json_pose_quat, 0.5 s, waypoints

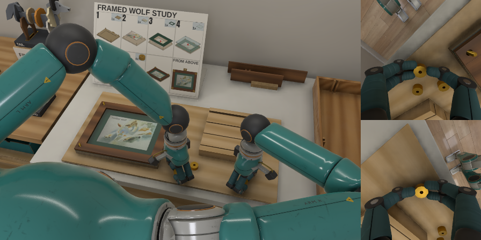R 389 -317 816, -1 -1 -100, -86 51 0, 17, tips 0 -18 128, 12 14 129, -12 17 130. L 379 -119 815, 0 0 -100, 72 70 0, 17, tips 0 18 129, 12 -15 129, -12 -18 131. Base. Camera -155 -275 1636, 66 18 -73, 24 -97 -2
{"right": {"position": [0.389, -0.317, 0.816], "rotation": [0.006, 0.497, -0.868, 0.001], "gripper": 0.017, "thumb": [0.000, -0.018, 0.128], "index": [0.012, 0.014, 0.129], "middle": [-0.012, 0.017, 0.130]}, "left": {"position": [0.379, -0.119, 0.815], "rotation": [0.003, -0.388, -0.922, -0.001], "gripper": 0.017, "thumb": [0.000, 0.018, 0.129], "index": [0.012, -0.015, 0.129], "middle": [-0.012, -0.018, 0.131]}, "base": [0.000, 0.000, 0.000]}

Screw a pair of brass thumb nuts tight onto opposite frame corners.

{"right": {"position": [0.402, -0.299, 0.874], "rotation": [0.005, 0.578, -0.816, 0.002], "gripper": 0.000, "thumb": [0.000, -0.011, 0.126], "index": [0.012, 0.011, 0.128], "middle": [-0.012, 0.009, 0.127]}, "left": {"position": [0.380, -0.102, 0.868], "rotation": [0.002, -0.319, -0.948, -0.001], "gripper": 0.002, "thumb": [0.000, 0.014, 0.127], "index": [0.012, -0.011, 0.129], "middle": [-0.012, -0.011, 0.128]}}
